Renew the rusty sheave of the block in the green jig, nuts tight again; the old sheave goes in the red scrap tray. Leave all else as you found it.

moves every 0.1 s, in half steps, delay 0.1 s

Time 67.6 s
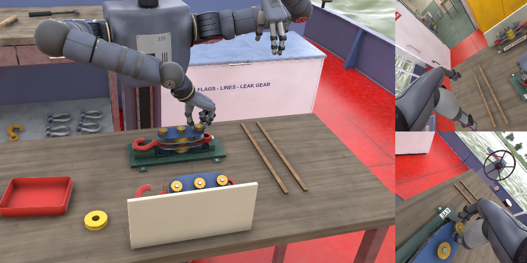C532 R505658508500600500585500552020t515528624i524562626m506564625r490540563l479539557e410586488 L554599532500600500465500594096t515512623i523394624m506394625r490460566l479461560e594592605

R500498498502406500500l500500498
R500498500500396500500t500509498i499494499r500500497l500500498
R500498500500394500500t500510497m499494498l500500498
R502498500500394500500t500512497i499493498m499493498r500501497l500501498
R502500502500394500500l500501498
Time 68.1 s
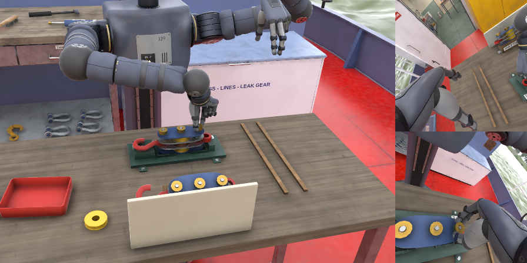C532 R504658508500600500517500599019t515528624i524561626m506563625r490540559l479540554e427601487 L554599532500600500465500594096t515512623i523394624m506394625r490460566l479461560e594592605

R502498502498394500500r500501498
R502498502498394502500t499513497l500501499e582514535
R502500502498392502500r499501499l500501499
R502500502498392500500e556490533
R502498504498394500500e546458535
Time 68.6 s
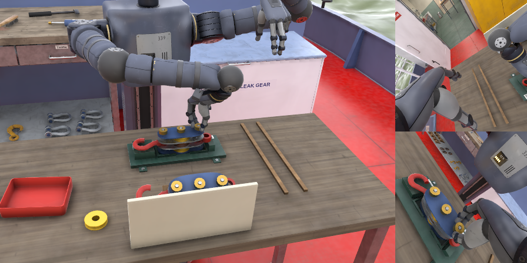C532 R504658508500600501428499569019t516528624i524560625m506562625r490542557l478542551e448604495 L554599532500600500465500594096t515512623i523394624m506394625r490460566l479461560e594591606

R502498504498394500500e532450530
R502500504498392500500
R500500504498392500500
R500498504498392500500e492480500
R500498502498394500500t497513496r500501499
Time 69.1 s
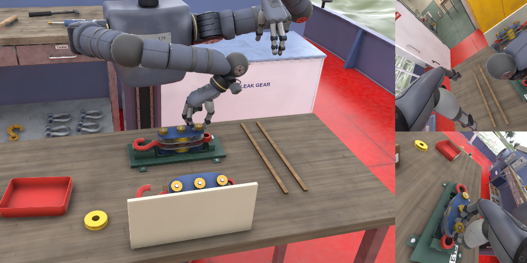C532 R505658508500600501402500479019t516528624i524561625m506562625r490542556l478542551e455595500 L555599532500600500465500594096t515512623i523394624m506394625r490460566l479461560e594592605

R500500502498394500500
R498500504500392498500e457494475
R498498504500392498500
R496500502500392498500
R496500502498392500500
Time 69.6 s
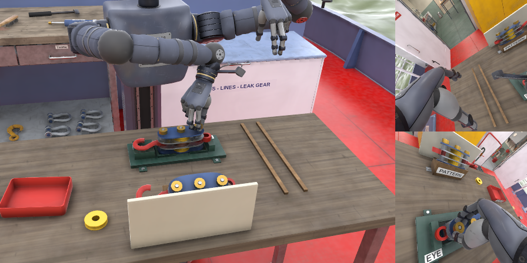C532 R505658508500600501462501407019t516529624i524561625m506563625r490543556l478542551e446592496 L555599532500600500465500594096t515512623i523394624m506394625r490460566l479461560e594592606

R496498502498392500500
R496500502500394498500
R494500500502394498500
R494498500500392498500
R494500500500392498500
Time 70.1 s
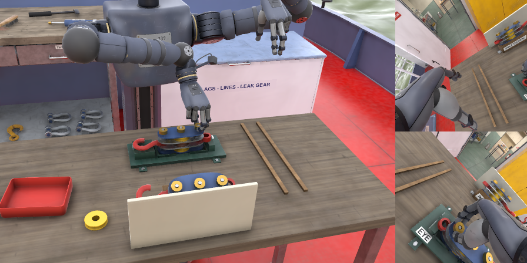C532 R505658508499600500555501417019t515529624i524561625m506563625r490543556l478542551e424590489 L555599532500600500465500594096t515512623i523394624m506394625r490460566l479461560e594592606

R496498498500416498500
R496498498500458498500t497512497i499494498m500493497
R496498498500488498500
hold
hold
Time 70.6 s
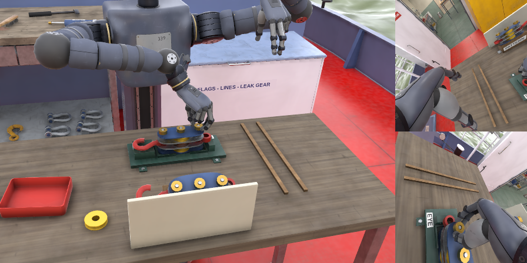C532 R505658509500600500592500460019t515529624i524561625m506563625r490543556l478542551e409593486 L554599532500600500465500594096t515512623i523394624m506394625r490460566l479461560e594592606

Rt499506498i499497499m500496498
R498500498500504500500t501500500i500500501m500499500
R498500498500512500500t500498500i500501500m500501500
R498498500500524498500t500497500i500503500m500503500
R498500502500548500500t499496500i500504499m500504500
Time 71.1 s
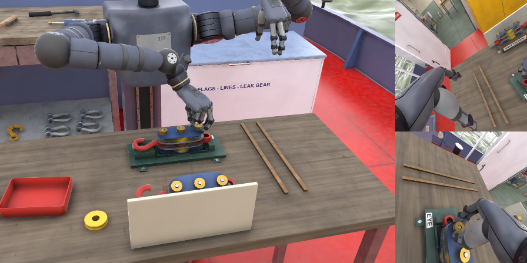C532 R505658508500600500590500457021t516527624i524563626m506564626r490543556l478542551e410592487 L554599532500600500465500594096t515512623i523394624m506394625r490460566l479461560e594592605

R500500502500574500500m500504500
R502500500500594500500t500499500i500502500
R502498500500606500500i500501500
R500498500500612500500i500503500r500499502l500499502
R500500502500612502500r500499504l500499503e600496534
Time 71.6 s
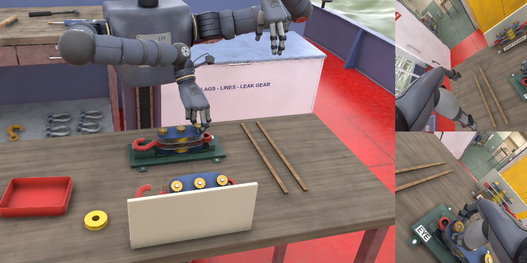C532 R505658508500600501541500409029t515524624i524567625m506569626r490543556l478542551e427591489 L554599532500600500465500594096t515512623i523394624m506394625r490460566l479461560e594592605

R500502502500612502500r500497505l501498506
R500500500498612502500r500499506l501499503
R500500500500612502500r500500504
R500500500500612500500r500500504l500500502e551526523
R500500500500612500500r500500502e541506524
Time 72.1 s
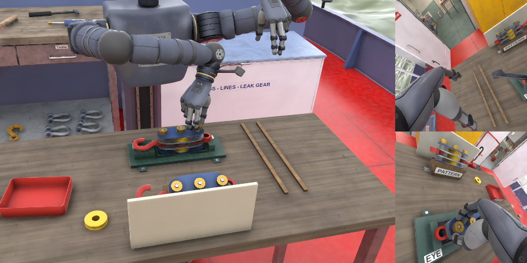C532 R505658508500600500443500418030t515524624i524570625m506569626r490541563l478540556e449594497 L554599532500600500465500594096t515512623i523394624m506394625r490460566l479461560e594592606

R498500500500612500500r500500502e529496520
R500498500500612500500r500500501l500500502e515502511
R500500500500610500500
R500502500500610500500e487538483
R498500498500612500500l501499501
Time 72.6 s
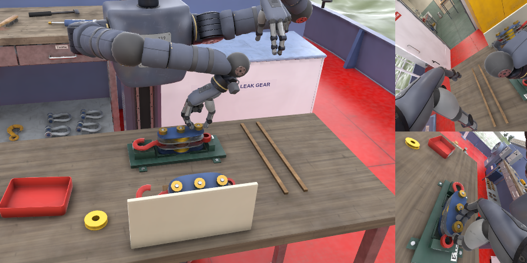C532 R505658509500600500400500507030t515524624i524570625m506569626r490540566l478540559e455596501 L554599532500600500465500594096t515512623i523394624m506394625r490460566l479461560e594592605

R496500498500612500500
R498500500500612500500e444504467
R498500500500610500500
R498500500500610500500
R498500500500612498500
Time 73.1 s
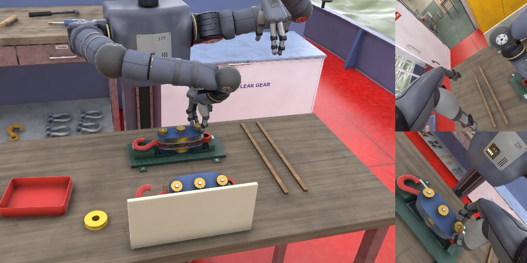C532 R505658508499600500455500589030t515524624i524570625m506569626r490540566l479539560e443601493 L554599532500600500465500594096t515512623i523394624m506394625r490460566l479461560e594592606

R498498500498612498500e397478472
R498498500498612498500
R500498502500612498500
R500500502500612498500
R498500502500604498500
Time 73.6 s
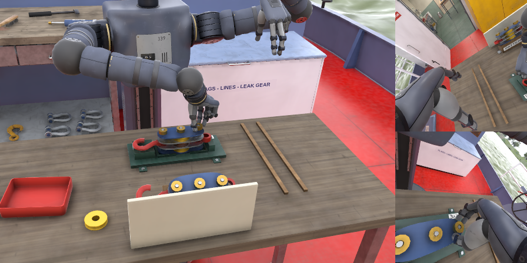C532 R505658508499600500554500584030t515524624i524570625m506569626r490540566l479539560e418595486 L554599532500600500465500594096t515512623i523394624m506394625r490460566l479461560e594592606

R498498502500564498500
R498498502500524498500
hold
hold
hold
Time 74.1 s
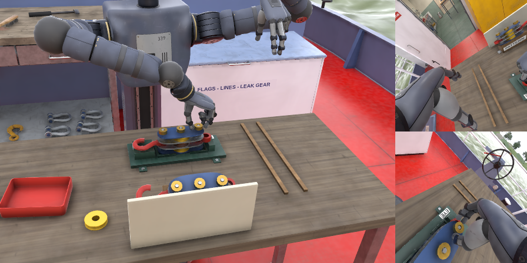C532 R505658508500600501588499548030t515524624i524570625m506569626r490540566l479539560e410584489 L554599532500600500465500594096t515512623i523394624m506394625r490460566l479461560e594592606

hold
Rt500504500i499495500m500494500
hold
Rt500504500i500495500m500494499
Rt500499500i500495500m500494499
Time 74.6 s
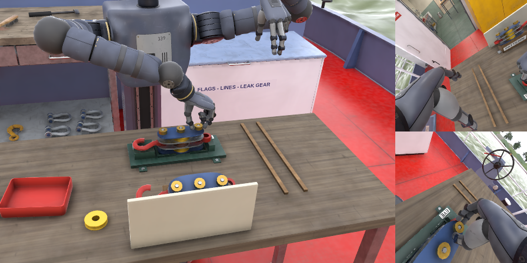C532 R505658508500600501588499548024t515527624i523566625m506565626r490540566l479539560e410584489 L554599532500600500465500594096t515512623i523394624m506394625r490460566l479461560e594592605

Ri500495500m500499499
Rt499500500i500499500
Rt500506499i500498499m500497499l500500499
Rt501512497i499496498m500494498r500500497l500500497
Rl501500497
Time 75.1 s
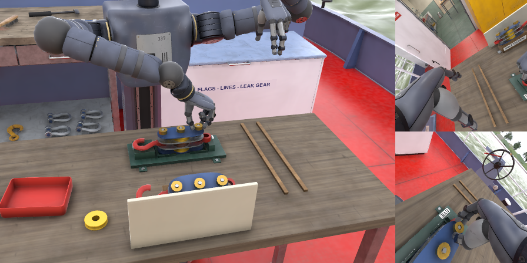C532 R505658508500600501588499548021t515527624i524563625m506563625r490540566l479539559e410584489 L554599532500600500465500594096t515512623i523394624m506394625r490460566l479461560e594592606

Rt501509498i499495499r500500497
R500500502498482500500r500500497l501501497
R500500502498450500500
R500500500500422502500r500500497l500500498
R500500500500404502500r500501497l500500498
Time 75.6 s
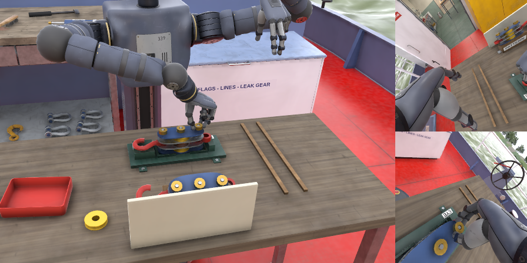C532 R505658508500600500574500568020t515528624i524562625m506563625r490540561l479540555e411588488 L554599532500600500465500594096t515512623i523394624m506394625r490460566l479461560e594592605

R500500500500396500500
R500500500500394500500
R500500500500394500500t499512497i499494498m500494498r500501498l500501498
R500500500500394502500t499513497i499493498
R500500502498394502500t499514497m500494498
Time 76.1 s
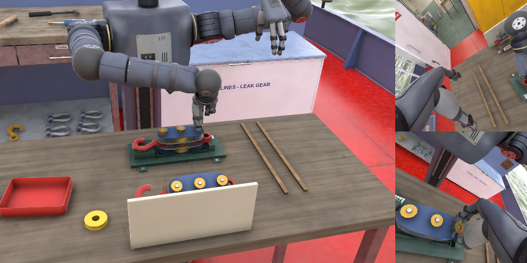C532 R505658508501600501488500599020t516528624i524562625m506562625r490541557l479540552e432601488 L554599532500600500465500594096t515512623i523394624m506394625r490460566l479461560e594592605

R500500502498394500500r499501499l500501499e580514533
R500500502498392500500t499514496
R500500502498392502500r500501499
R500500500498394502500e544464535
R500500500498394500500e530450530
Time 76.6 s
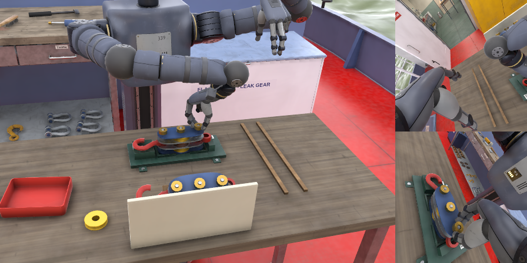C532 R505658508500600501411500545019t516528624i524562625m506561625r490543556l478542551e451603497 L554599532500600500465500594096t515512623i523394624m506394625r490460566l479461560e594591606

R500500500498394500500
R500500500498394500500
R500500500498392500500e490482497
R500500500498392498500
R500500500498392498500
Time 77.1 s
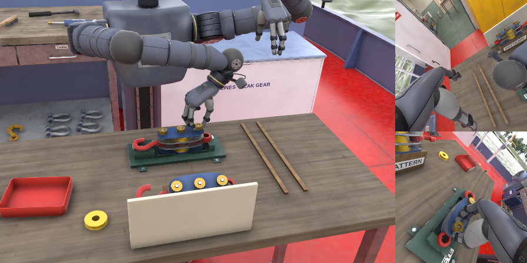C532 R505658508499600501412500452019t515529624i524563626m507562625r490543556l478542551e454594501 L554599532500600500465500594096t515512623i523394624m506394625r490460566l479461560e594592605

R500500500500392498500e455498473
R500500500500394500500
R500500500500394498500e437476476
R500500502500394498500
R500498502500394500500e416496469
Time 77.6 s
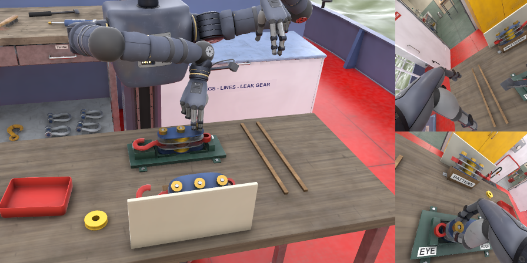C532 R505658508500600500491500400019t515529624i524563626m506562625r490543556l478542551e442590495 L554599532500600500465500594096t515512623i523394624m506394625r490460566l479461560e594592606

R500500502500394500500
R500500502500394498500
R500500502500394498500
R500500502500394500500
R500498502500416500500
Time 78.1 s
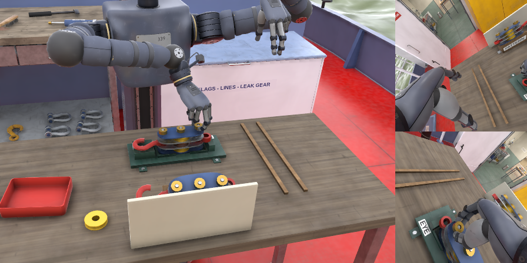C532 R505658508500600500577500437019t514529624i524563626m506562625r490543556l478542551e418591487 L554599532500600500465500594096t515512623i523394624m506394625r490460566l479461560e594592605

R500498502500458498500t502512497m499493497
hold
hold
hold
R500500502502502502500t501506499i500496499m500497499
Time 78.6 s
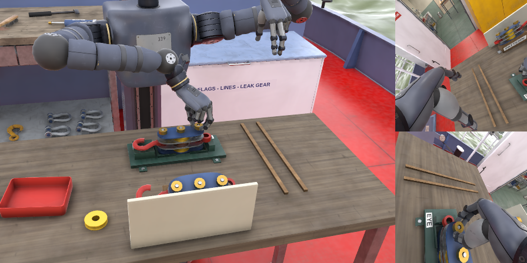C532 R505657508501600499592499461019t514529624i524563626m506562625r490543556l478542551e409593486 L554599532500600500465500594096t515512623i523394624m506394625r490460566l479461560e594592605

R500500502502506502500t500501500i501500500m501500500
R500500502500512500500t500499500i500502500m500502500
R498500502500522500500t500498500i499503500m500503500
R498500502500548500500t501496500i499504500m500504500
R500500500500576500500t501496500i500505500m500505500r500499502l500499501
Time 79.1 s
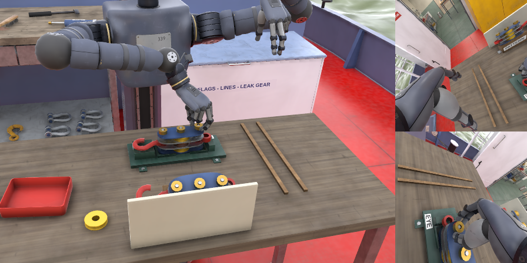C532 R505657508500600500588500453023t514527624i524565626m506565625r490543556l478542551e410593486 L554599532500600500465500594096t515512623i523394624m506394625r490460566l479461560e594592605

R502500500500596502500t501498500m500504500r500497503l501497503
R502500500500606502500r500498506l501498505e605482524
R502498500498612502500r500499504
R500498498498614502500r500500503l500500502
R498500500498614502500r500500502l500500502
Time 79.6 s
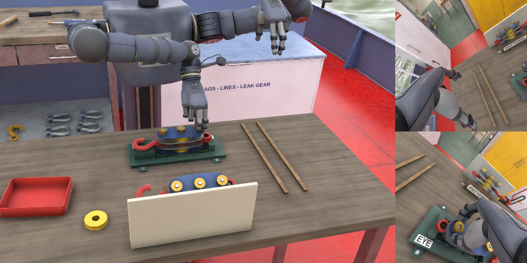C532 R505657508500600500512500401031t515524624i524570626m506570625r490540561l479539556e432590491 L554599532500600500465500594096t515512623i523394624m506394625r490460566l479461560e594592605

R498500500500612502500r500500502
R500500500500612500500r500500502l500500502
R500502500500612500500r500500502l500500502e551516525
R500500500500612502500r500500502e541498526
R500498500500612502500l501500502e531496522
